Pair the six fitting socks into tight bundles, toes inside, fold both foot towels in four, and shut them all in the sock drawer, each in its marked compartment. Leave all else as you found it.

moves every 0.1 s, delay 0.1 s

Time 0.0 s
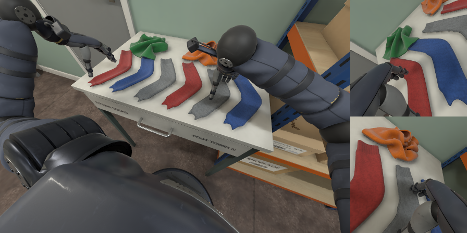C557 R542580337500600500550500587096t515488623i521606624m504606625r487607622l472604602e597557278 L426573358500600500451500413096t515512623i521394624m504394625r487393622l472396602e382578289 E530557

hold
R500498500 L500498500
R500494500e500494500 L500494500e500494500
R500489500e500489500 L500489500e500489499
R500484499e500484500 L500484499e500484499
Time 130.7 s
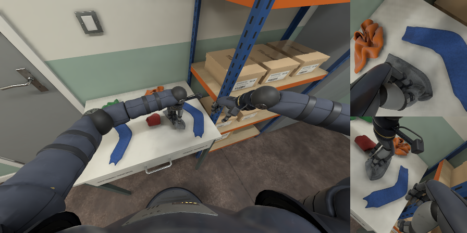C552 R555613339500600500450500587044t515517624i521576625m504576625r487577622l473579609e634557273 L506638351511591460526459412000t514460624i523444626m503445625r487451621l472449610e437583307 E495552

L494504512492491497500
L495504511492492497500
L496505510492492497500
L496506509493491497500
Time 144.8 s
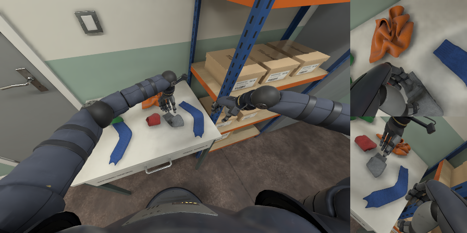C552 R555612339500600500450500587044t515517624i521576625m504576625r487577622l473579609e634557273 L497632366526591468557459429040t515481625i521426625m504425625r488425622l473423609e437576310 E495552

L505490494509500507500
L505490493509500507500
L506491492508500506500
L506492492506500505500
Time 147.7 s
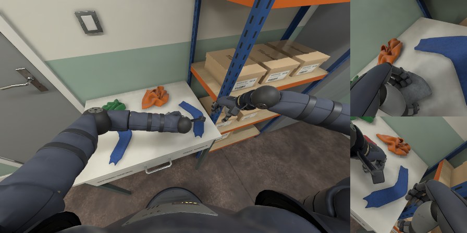C552 R555612339500600500450500587044t515517624i521576625m504576625r487577622l473579609e634557273 L504647350496599513527514405042t515482625i521425626m504425625r488424622l473423609e435582307 E495552

L500502501m499500501
hold
L500502500
hold
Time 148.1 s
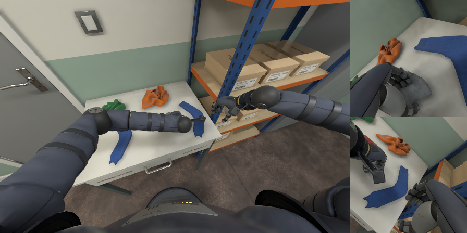C552 R555612339500600500450500587044t515517624i521576625m504576625r487577622l473579609e634557273 L504647350496599513527513405042t515482625i521425626m503425626r488424622l473423609e436582307 E495552

L499502500i500499499r499500500
Lm501499500
hold
hold
hold
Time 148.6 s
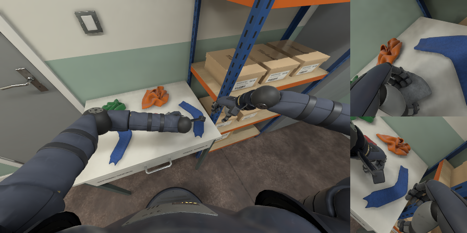C552 R555612339500600500450500587044t515517624i521576625m504576625r487577622l473579609e634557273 L504647350496599513527513405042t515482625i521424625m504425625r487424622l473423609e436582307 E495552

Lt500494500i500504501m500505501r500505500l500506500
L501501500499500500500m500505500
L502502500498500499500t500495500i500504500m500505500r501505500l500505500
L503502499498500499500t500495500i500506500m500506500r500505500l500505500
L502502499498500499500i500506500r500505500l500505500
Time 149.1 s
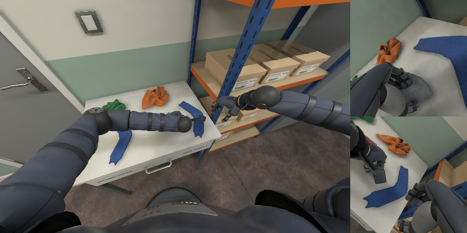C552 R555612339500600500450500587044t515517624i521576625m504576625r487577622l473579609e634557273 L505647350497599512528512405030t515475625i521430626m504430625r487430622l473430609e436582307 E495552

L502503499497500500500t500495500i500505500m500505500r500505500l500505500
L502503499497500500500t500495500i500506500m500505500r500505500l500504500
L503503499t500495500i500506500m500505500r500505500l500505500
L502503499498500499500t500495500i500506500m500505500r500505500l500504500
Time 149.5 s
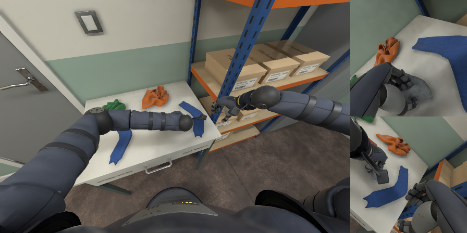C552 R555612339500600500450500587044t515517624i521576625m504576625r487577622l473579609e634557273 L506647350497600509528510404018t515470625i521436626m504436625r487437622l473436609e437582308 E495552

L502504499497500499500t500495499i500507499m500505500r500505500l500504500
L502504499497500499500t500494499i500507499m500505500r500505500l500505500
L503503498t500495500i500507500m500505501r500505500
L503503498498500499500m500504500r500505500l500505500
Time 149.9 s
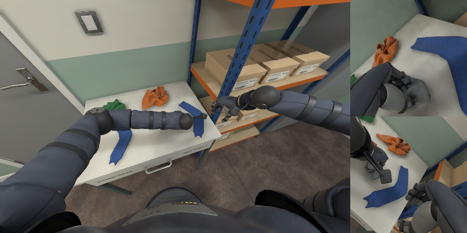C552 R555612339500600500450500587044t515517624i521576625m504576625r487577622l473579609e634557273 L507647350498600507528507404009t515466625i521443626m504442625r487443622l472442609e437582308 E495552

L503504498497500499500t500494500i500507500m500505500r500506500l500505500
Lt500492499i500508498m500506499r500506500l500505500
L502504499497500500500t500494499i500509498m500503500r500506500l500505500
L503504499t501483495i499510497m501504499r500505499l500505500
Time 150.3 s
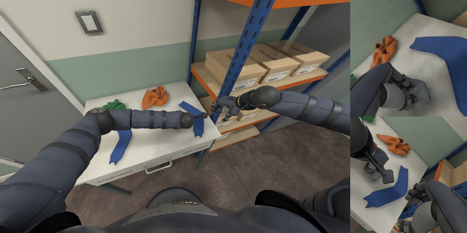C552 R555612339500600500450500587044t515517624i521576625m504576625r487577622l473579609e634557273 L508647350498600504528504404005t515466626i522447626m504445626r487450622l472448609e438582308 E495552

Lt503469487i498516493m501507496
L501503499t505457478i497523489m501511495
hold
hold
hold
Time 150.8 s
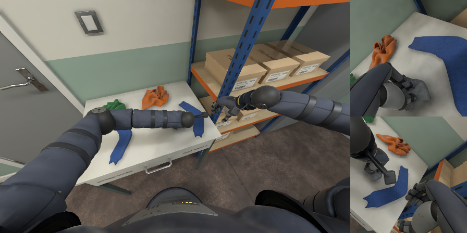C552 R555612339500600500450500587044t515517624i521576625m504576625r487577622l473579609e634557273 L508647350498600503528503404002t515463625i522447626m504446625r487452622l472452609e439582308 E495552

Li497524489
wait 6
L499499500496499498500
L498495501493497497500
L497493503492496497500
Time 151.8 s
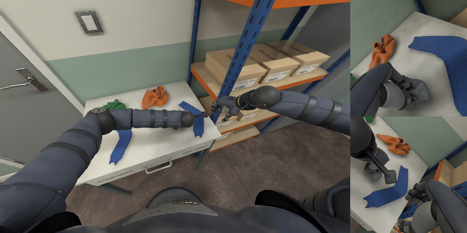C552 R555612339500600500450500587044t515517624i521576625m504576625r487577622l473579609e634557273 L508646350500600499529499404002t515463625i521448626m504446625r487452622l472452609e438582308 E495552

L497491504492496497500m501511495
L496491504492496497500t505459479
L495491505491495496500
L494491506491494496500
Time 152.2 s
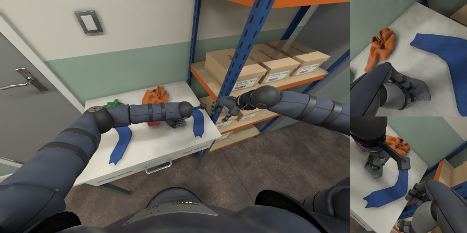C552 R555612339500600500450500587044t515517624i521576625m504576625r487577622l473579609e634557273 L507642351505599487535486407002t515463625i521448626m505446626r487453621l472452609e436581308 E495552

L493492508490494496500
L492493509490494496500
L490493510490494495500
L489494511491494495500
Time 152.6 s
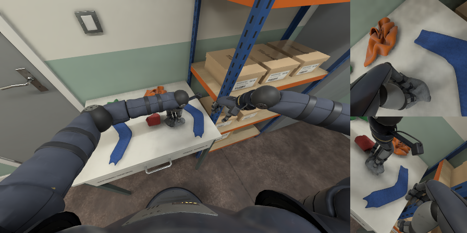C552 R555612339500600500450500587044t515517624i521576625m504576625r487577622l473579609e634557273 L504639354513596474542471414001t515463625i521448626m506446626r487453621l472452609e435579308 E495552

L488497512491494495500
L489500511491494495500i497523489
L489502511491493494500
L489503511491493494500
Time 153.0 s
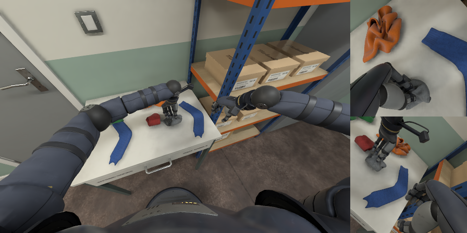C552 R555612339500600500450500587044t515517624i521576625m504576625r487577622l473579609e634557273 L500638358524590462547455424001t515463625i522448626m506446626r487453621l472452609e435580308 E495552

L490504510491494495500
L492505508492494495500
L493506507493494495500
L493508506494494495500
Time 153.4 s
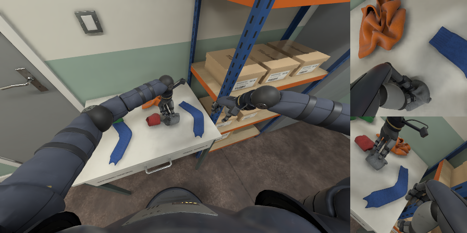C552 R555612339500600500450500587044t515517624i521576625m504576625r487577622l473579609e634557272 L496639362535582454550442435001t514464625i522449626m506446626r487453621l472452609e437580308 E495552

L494509504495493495500
L495511503495493496500
L496510503496494497500
L498506501498497498500
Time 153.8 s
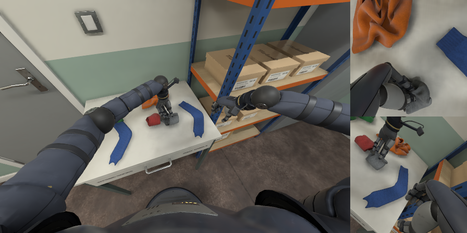C552 R555612339500600500450500587044t515517624i521576625m504576625r487577622l473579609e634557273 L494643364545575452551434445001t514464625i522449626m506446626r487453621l472452609e438583307 E495552

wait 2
L500500500
hold
L501499500t506461480i497520490m499510495r500499501l500498500
L502496499t503479491i499507497m499500498r500491502l498491501
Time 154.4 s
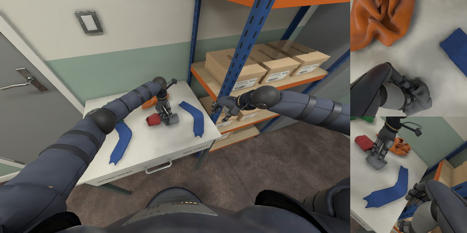C552 R555612339500600500450500587044t515517624i521576625m504576625r487577622l473579609e634557273 L494644364547574452551433447001t514464625i522449626m505446626r487453621l472452609e438583307 E495552

L503492498t501505498i499487500m499489499r498479501l498480501e498494502
L501491499500500501500t501519500i499480500m500484500r499477500l501475500
L499491501501500502500t501521500i499481499m500485500r501486499
L498491503503500503500i500487499m500489500r502491499
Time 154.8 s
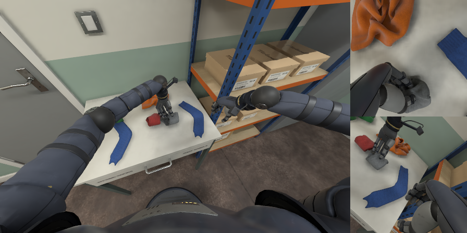C552 R555613339500600500450500587044t515517624i521576625m504576625r487577622l473579609e634557273 L494641364546575452552433446026t515474625i521433626m504433625r486431622l471428610e437581308 E495552

L495490505504500504500t500504499i500495499m500495500
L494490506504500504500i500499500
L495490504504500504500t500499500
L497489502506500506500
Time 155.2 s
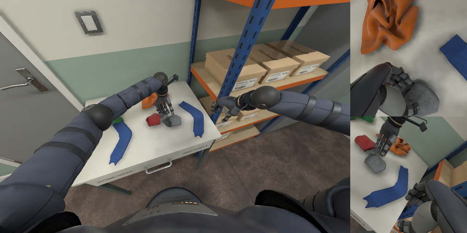C552 R555613339500600500450500587044t515517624i521576625m504576625r487577622l473579609e634557273 L492637366542580456555440443041t515482624i521426625m504425625r488425622l472424609e436578309 E495552

L500489500508500507500
L502488498509500508500
L503488496509500509500
L504489495509500509500
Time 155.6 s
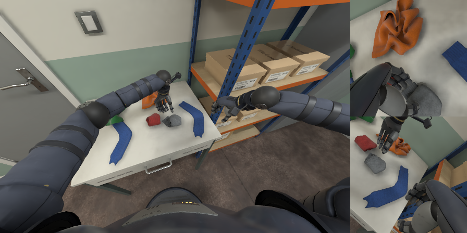C552 R555613339500600500450500587044t515517624i521576625m504576625r487577622l473579609e634557273 L492633366532589467562454436041t515481624i521426625m504425625r488425622l472424609e434575309 E495552

L505490495508500508500
L506490494508500508500
L506491493508500508500
L507491493507500506500
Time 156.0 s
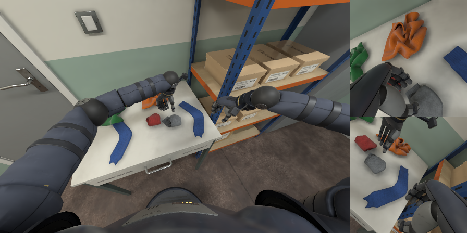C552 R555613339500600500450500587044t515517624i521576625m504576625r487577622l473579609e634557273 L494628364520596479567471431041t515481624i521426625m504425625r488425622l472424609e435573310 E495552

L506492494505500505500e503492502
hold
hold
L500500500500500500500
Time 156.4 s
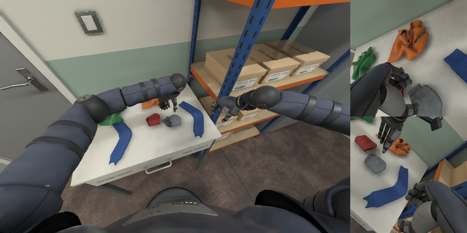C552 R555612339500600500450500587044t515517624i521576625m504576625r487577622l473579609e634557273 L495626363515598485568479430041t515481624i521426625m504425625r488425622l472424609e436571311 E495552

L500500500
L501501497501501501500t500501500i500499500r500499500l500499500
L503505491502503502500
L505509485504505503500l500499500
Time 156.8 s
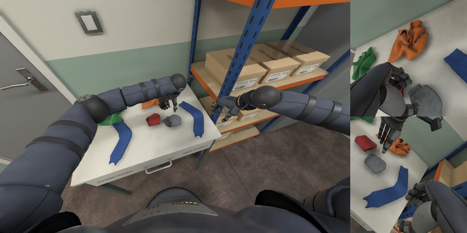C552 R555612339500600500450500587044t515517624i521576625m504576625r487577622l473579609e634557273 L496626362513598486567481429041t515481624i521425625m504425625r488424622l472423609e436571311 E495552

L506511482505506504500
L507513482505507504500
L506515484506508505500
L505516486507508505500
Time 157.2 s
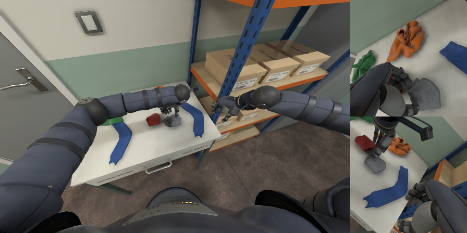C552 R555612339500600500450500587044t515517624i521576625m504576625r487577622l473579609e634557273 L498632355506600492561490421042t515482624i521425625m504425625r488424622l472423609e435575310 E495552

L505518489507507505500
L504519493507506505500
L502518496507503505500e508506499
L501518497508501505500e511506499
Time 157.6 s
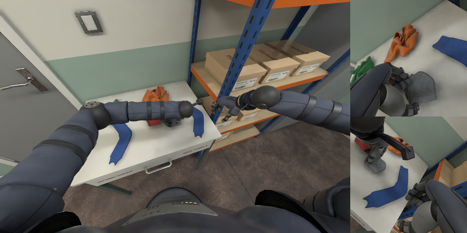C552 R555612339500600500450500587044t515517624i521576625m504576625r487577622l473579609e634557273 L500639351498600503553504415042t515482624i521425625m504425625r488424622l472422609e437578309 E495552

L502518497508500505500e512508498
L501515498506500504500
Lm500499500
L500502500
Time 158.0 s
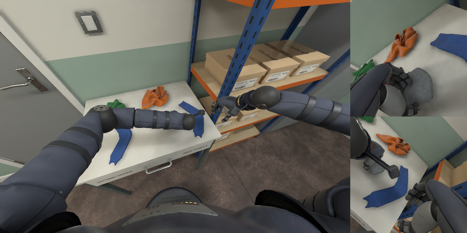C552 R555613339500600500450500587044t515517624i521576625m504576625r487577622l473579609e634557273 L500646350491599513552516416042t515482624i521425625m504425625r488424622l472422609e441581308 E495552

hold
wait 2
L500501500
L500502500
hold
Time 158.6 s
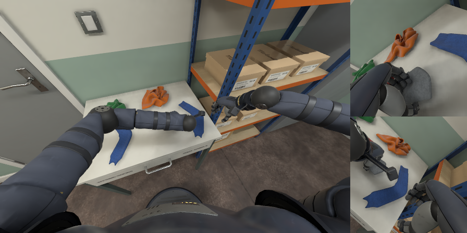C552 R555613339500600500450500587044t515517624i521576625m504576625r487577622l473579609e634557273 L500647351491599513552516416042t515482624i521425625m504425625r488424622l472422609e441581308 E495552

L499502500
L499502500
L500502500
L500502500
hold
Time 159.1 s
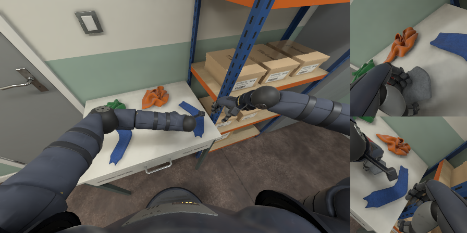C552 R555612339500600500450500587044t515517624i521576625m504576625r487577622l473579609e634557273 L500647351491599513552516416042t515482624i521425625m504425625r488424622l472422609e441581308 E495552

hold
Lt500495500i500505500m500504500r500505500l500504500
L501502500
L502502500498500499500i500505500m500504500r500505500l500504500
Lt500497500i500505500m500504500r500505500l500505500
L502503500498500498500t500497501i500505500m500504501r500505500l500505500
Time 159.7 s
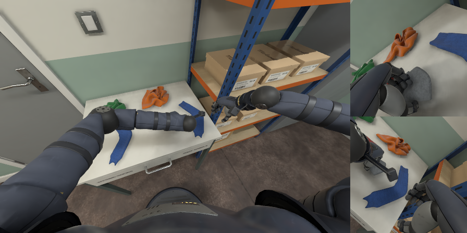C552 R555612339500600500450500587044t515517624i521576625m504576625r487577622l473579609e634557273 L501647351492599512552515416034t515477624i521429626m504428625r488430622l472427609e441581308 E495552

L502503499498500498500i500506500m500504501r500505500l500505500
L502503499497500499500t500496500i500506500m500504500r500505500l500505500
L502504499497500499500t500494500i500507500m500505500r500505500l500506500
L502504499497500498500t500494499i500507499m500505500r500505500l500506500
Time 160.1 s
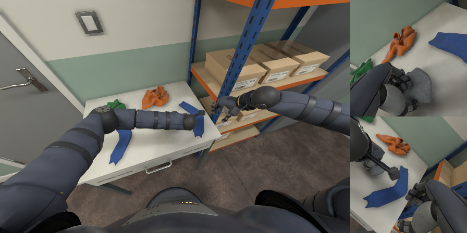C552 R555612339500600500450500587044t515517624i521576625m504576625r487577622l473579609e634557273 L501647351493599510553512416025t515474625i521434626m504433625r488436622l472434609e442581308 E495552

L502504498t500494499i500508499m500504500r500505500l500506500
L502504498497500499500t500495499i500507499m500504500r500505500l501506500
L503504498497500499500t500496500i500506500m500504501r500505500l501506500
L503504498497500498500t500496500i500502499r500505500l500506500
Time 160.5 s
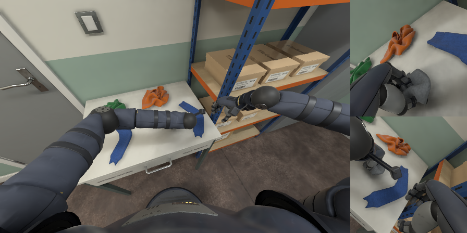C552 R555612339500600500450500587044t515517624i521576625m504576625r487577622l473579609e634557273 L502647350495600507553509416014t515468624i521440626m504438625r488443622l472442610e442582308 E495552

Lt500495500m500504500r500505500l500506500
L502505499497500499500t500494500m500505500r500506500l500506500
L502504499497500499500t500494500i500501500m500505500r500506500
L502503499t500492499i500499500m500499500
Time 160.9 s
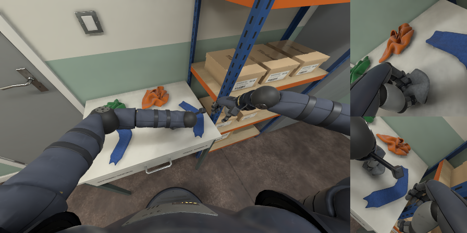C552 R555612339500600500450500587044t515517624i521576625m504576625r487577622l473579609e634557273 L503647350497600505554506416010t515466625i521440625m504442625r488449622l472450610e442582308 E495552

L502504499498501499500t500491499
L501504499m500499500
L500503499499500499500t502483494i500508498m500505499r500494499l500494500
Lt503471486i499516495m501509497
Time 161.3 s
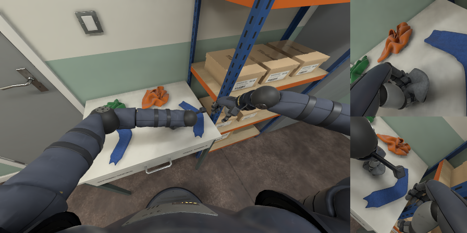C552 R555612339500600500450500587044t515517624i521576625m504576625r487577622l473579609e634557273 L504647350498600503553504415008t515462626i521438625m504440625r488452622l472451610e442582308 E495552

L500503500t505464479i499520492m501512495r500496500
Lt504466481
hold
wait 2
L499500501497499498500
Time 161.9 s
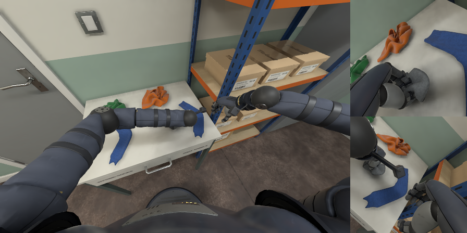C552 R555612339500600500450500587044t515517624i521576625m504576625r487577622l473579609e634557273 L504647350498600503553504415002t516458624i522440625m504441625r488447622l472445610e441582308 E495552

L498496502494498496500
L497493504492497495500
L496492505492496495500
L495491505492496494500
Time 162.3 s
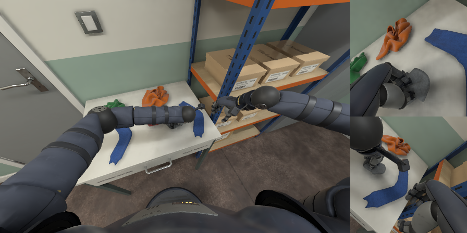C552 R555612339500600500450500587044t515517624i521576625m504576625r487577622l473579609e634557273 L503644350504600494556493417002t516458624i522440625m504441625r488447622l472445610e439581308 E495552

L494491505491497494500
L493492506491497494500
L492492507491496493500
L490493509491495492500
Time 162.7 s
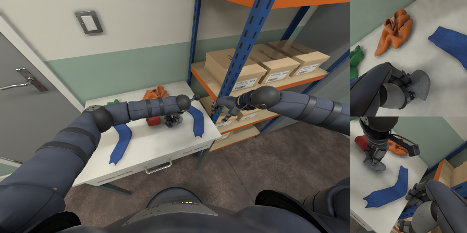C552 R555612339500600500450500587044t515517624i521576625m504576625r487577622l473579609e634557273 L501641352513597482559477422002t516458624i522440625m504441625r488447622l472445610e435580308 E495552

L488494511491495492500i498519492
L487496511491496493500
L488498511491496492500
L488501511491495492500
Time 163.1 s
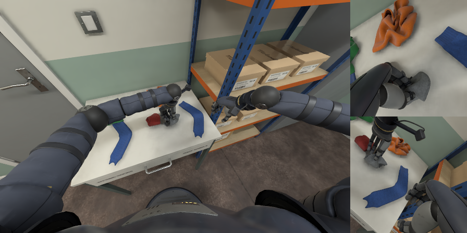C552 R555612339500600500450500587044t515517624i521576625m504576625r487577622l473579609e634557273 L496638356526592470560460431002t515458624i520440625m504441625r488447622l472445610e431580307 E495552

L488503510492495492500
L489504509492496493500
L490505508493496493500
L492506507494495493500
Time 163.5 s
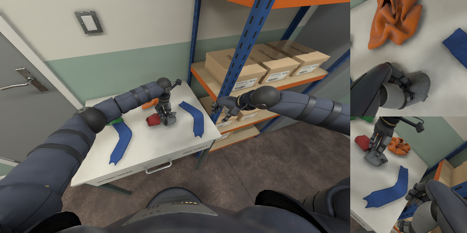C552 R555612339500600500450500587044t515517624i521576625m504576625r487577622l473579609e634557273 L492639360539584461559445441002t515457624i520440625m504441625r488447622l472445610e430581307 E495552

L493509505494495494500
L495510504494495494500
L496510503495495495500
L497507502498497497500
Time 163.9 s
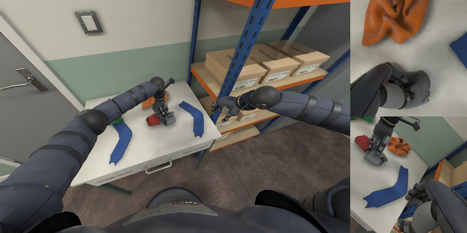C552 R555612339500600500450500587044t515517624i521576625m504576625r487577622l473579609e634557273 L490643362550576457558435451002t515457624i520440625m504441625r488447622l472445610e431584306 E495552

hold
hold
hold
L502497498
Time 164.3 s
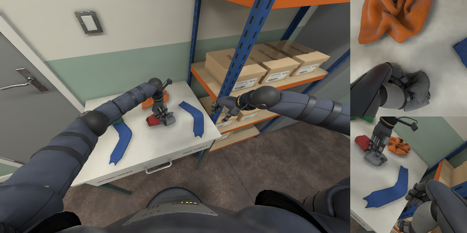C552 R555612339500600500450500587044t515517624i521576625m504576625r487577622l473579609e634557273 L489644362552574457557433453002t515457624i520440625m504441625r488447622l472445610e431584306 E495552

L503494497t504474487i500515495m500508497r500497500l500497500
L503492498t502496496i501501498m500497499r500488501l499490501
L502492499t500518501i501489500m500487500r500485500l499486500e499493503
L500492500501501502500t500523501i501486500m500486500r500484500l500484499
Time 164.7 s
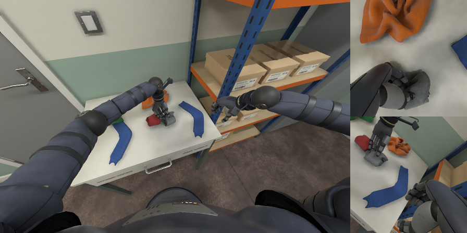C552 R555612339500600500450500587044t515517624i521576625m504576625r487577622l473579609e634557273 L490641362551574457557433453005t515459623i520439625m504439625r487439622l472438610e430583306 E495552

L497491502502501503500t500524501i500486501m500488501r500489499l501489499
L495491504503500503500t500511500i500494500m500495500l501493499
L494491505503500504500t500503500i500499500
L495491504503500504500t500499500
